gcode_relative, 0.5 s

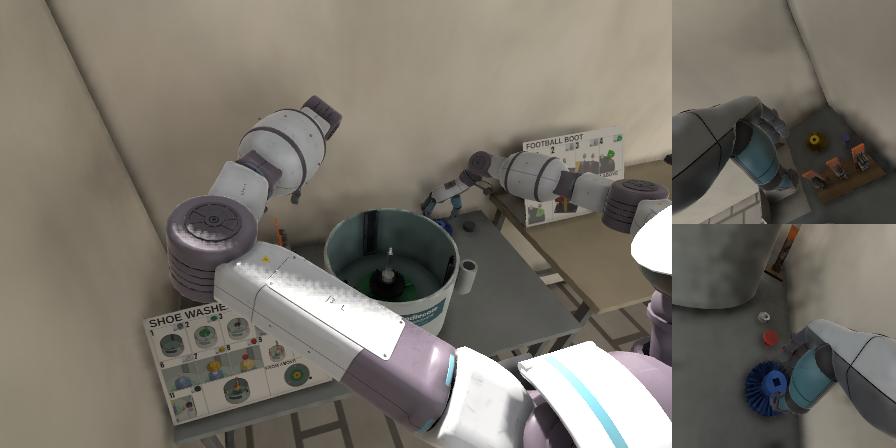R 916 -168 78, 0 -1 -100, 34 94 -1, 59, tips 21 20 153, 34 98 154, 9 99 155. L 778 428 407, -1 1 -100, -2 -100 -1, 62, tips 22 -16 154, 34 -99 155, 9 -99 155. Base. Camera -14 474 1021, 72 -18 -67, -27 -96 -3

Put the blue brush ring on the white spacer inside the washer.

T1 G91 G1 X0.7 Y0.3 Z-30.2 A0.0 B0.0 C0.0 S57.5
T1 M100 (thumb) -0.5 -4.0 0.0
T1 M100 (index) 0.5 -0.1 0.0
T2 G91 G1 X0.0 Y0.0 Z0.0 A0.0 B0.0 C0.0 S61.9
